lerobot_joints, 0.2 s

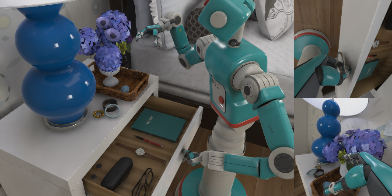R joints 2 45 72 133 -88 87 -139, 270 -292 359, 50 60 -62, 87 -38 33, 63, tips 10 -8 81, 14 69 82, 3 70 83, -8 70 80, -19 69 68. L joints 13 63 -54 118 87 -22 119, 243 64 75, 25 -97 1, 0 1 100, 0, tips 12 -29 80, 10 -41 82, 4 -29 41, -6 -29 37, -15 -28 34. Torso joints 180. Camera 586 650 812, -26 -76 -60, -95 32 0
{"right_j1.pos": 2.0, "right_j2.pos": 45.0, "right_j3.pos": 72.0, "right_j4.pos": 132.5, "right_j5.pos": -87.8, "right_j6.pos": 86.7, "right_j7.pos": -138.8, "right_grip.pos": 100, "right_thumb_x.pos": 9.8, "right_thumb_y.pos": -7.6, "right_thumb_z.pos": 81.3, "right_index_x.pos": 13.9, "right_index_y.pos": 69.4, "right_index_z.pos": 82.1, "right_middle_x.pos": 2.6, "right_middle_y.pos": 69.8, "right_middle_z.pos": 82.7, "right_ring_x.pos": -8.3, "right_ring_y.pos": 70.1, "right_ring_z.pos": 80.3, "right_little_x.pos": -18.6, "right_little_y.pos": 68.6, "right_little_z.pos": 67.6, "left_j1.pos": 12.6, "left_j2.pos": 63.3, "left_j3.pos": -53.8, "left_j4.pos": 118.4, "left_j5.pos": 87.3, "left_j6.pos": -21.9, "left_j7.pos": 119.3, "left_grip.pos": 0, "left_thumb_x.pos": 12.1, "left_thumb_y.pos": -29.0, "left_thumb_z.pos": 80.3, "left_index_x.pos": 10.2, "left_index_y.pos": -40.7, "left_index_z.pos": 82.2, "left_middle_x.pos": 4.0, "left_middle_y.pos": -29.3, "left_middle_z.pos": 41.4, "left_ring_x.pos": -6.5, "left_ring_y.pos": -28.6, "left_ring_z.pos": 37.2, "left_little_x.pos": -14.7, "left_little_y.pos": -27.7, "left_little_z.pos": 33.9, "t1.pos": 180.3}

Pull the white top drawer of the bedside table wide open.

{"right_j1.pos": 2.0, "right_j2.pos": 45.1, "right_j3.pos": 72.0, "right_j4.pos": 132.5, "right_j5.pos": -87.9, "right_j6.pos": 86.6, "right_j7.pos": -138.7, "right_grip.pos": 100, "right_thumb_x.pos": 9.8, "right_thumb_y.pos": -7.6, "right_thumb_z.pos": 81.3, "right_index_x.pos": 13.9, "right_index_y.pos": 69.4, "right_index_z.pos": 82.1, "right_middle_x.pos": 2.6, "right_middle_y.pos": 69.8, "right_middle_z.pos": 82.7, "right_ring_x.pos": -8.3, "right_ring_y.pos": 70.0, "right_ring_z.pos": 80.3, "right_little_x.pos": -18.6, "right_little_y.pos": 68.6, "right_little_z.pos": 67.6, "left_j1.pos": 9.9, "left_j2.pos": 66.3, "left_j3.pos": -53.2, "left_j4.pos": 118.9, "left_j5.pos": 92.0, "left_j6.pos": -19.6, "left_j7.pos": 114.0, "left_grip.pos": 0, "left_thumb_x.pos": 16.9, "left_thumb_y.pos": -60.9, "left_thumb_z.pos": 50.4, "left_index_x.pos": 20.2, "left_index_y.pos": -3.7, "left_index_z.pos": 49.2, "left_middle_x.pos": 4.0, "left_middle_y.pos": -29.3, "left_middle_z.pos": 41.4, "left_ring_x.pos": -6.5, "left_ring_y.pos": -28.7, "left_ring_z.pos": 37.2, "left_little_x.pos": -14.3, "left_little_y.pos": -26.9, "left_little_z.pos": 34.6, "t1.pos": 180.1}
